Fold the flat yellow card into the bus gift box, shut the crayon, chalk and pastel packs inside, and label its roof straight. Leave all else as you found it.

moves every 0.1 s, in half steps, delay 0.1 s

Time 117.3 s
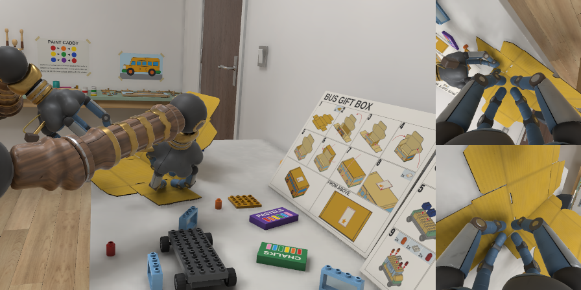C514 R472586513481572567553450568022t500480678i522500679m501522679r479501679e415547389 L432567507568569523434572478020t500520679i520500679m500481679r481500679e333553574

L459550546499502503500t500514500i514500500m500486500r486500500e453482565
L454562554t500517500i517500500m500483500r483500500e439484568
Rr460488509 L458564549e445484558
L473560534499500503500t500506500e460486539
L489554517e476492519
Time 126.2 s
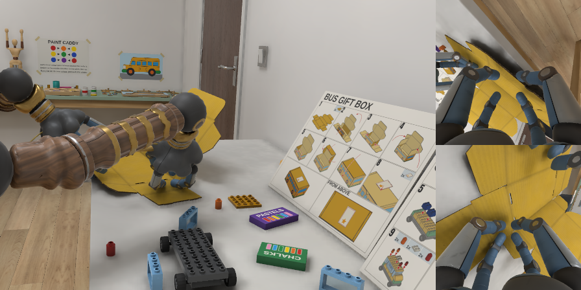C514 R472586513481572567553450568023t500479678i522500679m501522679r478500679e415547389 L427581520566572521432570479051t500532676i539500679m500460679r460500679e325546591

Rr470479507 L536496452t500493497e537516454
L533496451t500495497e537514454
Rt500490505 L528496458t500496498e530510462
L517494477t500497498
Rr470480507 L508494494t500496498
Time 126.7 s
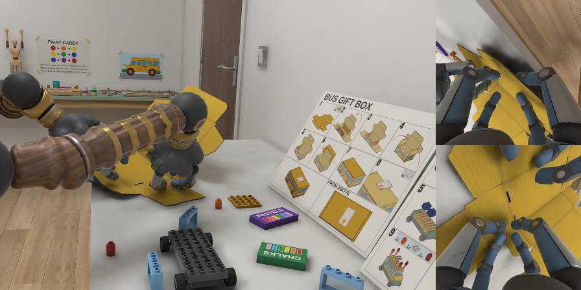C514 R472586512481572567553450569022t500479678i522500679m501522679r478500679e415547389 L436582508567571522432570479053t500534677i539500679m500460679r460500679e335550580

Lt500496498
Lt500495498
Rt500490505r469481507 Lt500495498
Rr469482507 Lt500495498
L504490503t500500499i505500500m500495500r496500500
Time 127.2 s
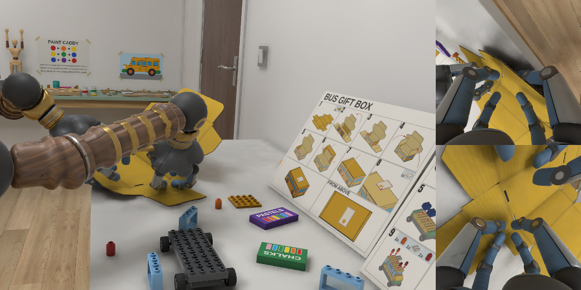C514 R472586512482572567553450569022t500479678i522500679m501522679r479499679e415547389 L437582507568570522433571479058t500538678i539500679m500460679r460500679e335550579

L511478508t500502499i507500500m500494500r494500500
Rt500489505r469482508 L516470514i504500500m500496500r496500500
L520470517t500502498i507500500m500493500r493500500
Rr469483508 L522472516t500500498
L520476517
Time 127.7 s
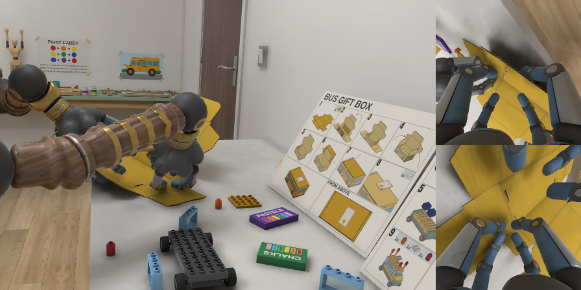C514 R472586512482572567553450568022t500479678i522500679m501522679r478499678e415547389 L440577510567571522432571479080t500553679i546500679m500454679r453500679e337549579

L520484517t500492498
Rt500489505 L521488518t500490498
Rr469484509 L518490518t500489498
Lt500489498e506492508
Rr469485509 L502500504t500489498
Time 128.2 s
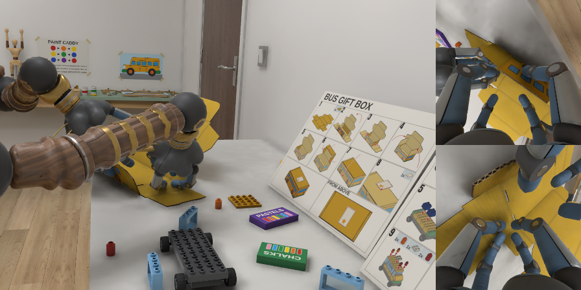C514 R472586512482572567553450568022t500480679i522500679m501522679r478499678e415547389 L444573513567571521432570478082t500552679i549500679m500450679r450500679e339547580

L489506492
L480512483t500499500i496500500m500505500r505500500
L474522480t500503500i495500500m500506500
Rr469486509 L471530479i495500500r505500500
L473532483i495500500m500506500r505500500e487510496
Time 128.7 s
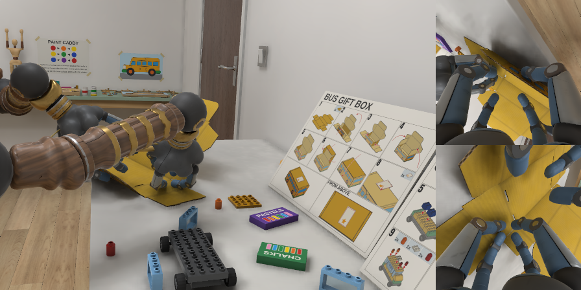C514 R472586512482572567553450568022t500479679i522500679m501522679r479499679e415547389 L440577509567571522433571478077t500551679i546500679m500455679r454500679e337549579

Rr468487509 L475526482i495500500m500505500r505500500e491506496
Rt500488504 L472512476t500499500i498500499m500502499r502500499e494508488
L471504466t500494499i489500496m500511496r511500496e501512479
Rr468488509 L478500457t500486496i479500491m500522490r521500491
L486498460t500479492i471500486m500530485r530500486
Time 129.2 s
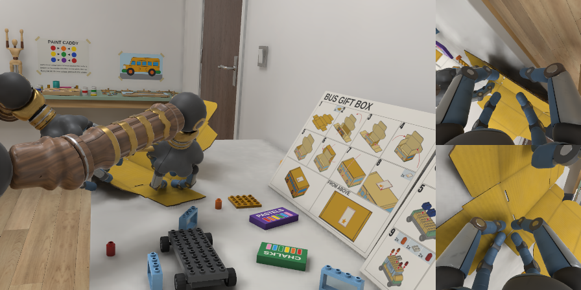C514 R472586512482572567553450568023t500479678i522500679m501522679r479499679e415547389 L433582502568570522433571478062t500546677i537499677m500464677r463500677e335551576

L494496476t500482493i476500489m500524488r524500489
L498498492t500490497i489500496m500509496r511500496
Rr468488509 Lt500512508i525500512m500474513r475500512
Rr467489509 Lt500513509i527500513m500473513r473500513
Rt500489505 L498500501m500477510
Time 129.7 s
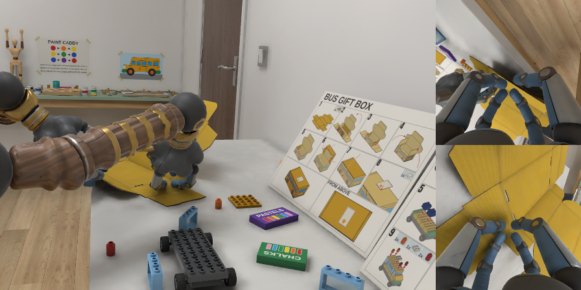C514 R472586512482572567553450568023t500479678i522500679m501522679r479499679e415547389 L432581497567571522433571478037t500533675i524500673m500476673r476500673e336553572

Lt500503502
L500496500500494500500t500496500i497500501m500503501r503500501
Rr467490509 L504484500500480500500t500494500i496500500m500504500
L508480503500474500500t500494500i495500500m500505500r505500500
L512492510t500498499i497500499m500502499r503500499
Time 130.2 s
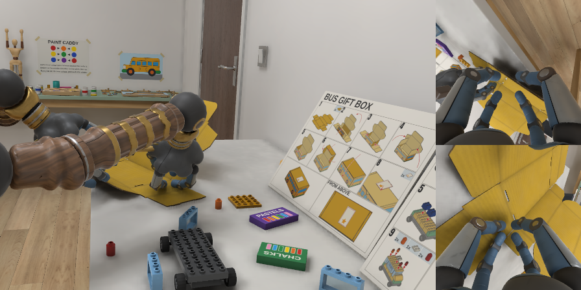C514 R472586512482572567553450568023t500479678i522500679m501522679r479499679e415547389 L432579497565571528435571472050t500535679i535500679m500465679r465500679e337555567

L516494517t500494498i491500497m500509497r509500497
L516482518t500499500i500501500m501500500r501500500e513488511
L518470518t500496499i495500498m500505498r506500498e519486510
Rr466490509 L523468522t500493497i491500496m500508496r509500496e519486510
L530472527t500492497i489500496m500510496r511500495e517488511
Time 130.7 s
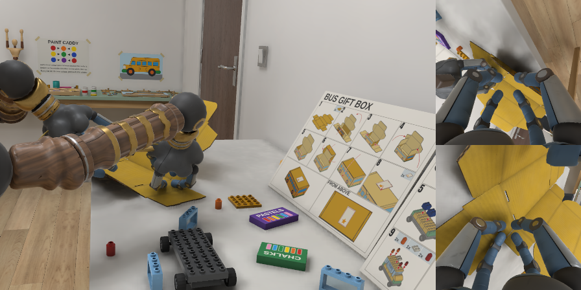C514 R472586512482572567553450568022t500479678i522500679m501522679r479499679e415547389 L437574501564571530436571470040t500530678i530500677m500470677r471500677e340553566

Rr466491509 L535476532t500495498i494500498m500506498r506500497e516486514
L535482533t500496499i496500499m500504499r504500499e515486515
L536490535t500496499i497500499m500504499r504500499e511486517
Rt500488505 L535498533t500492497i492500496m500509496r508500496e507488517
L533508533t500497499i497500499m500503499r503500499e501492515
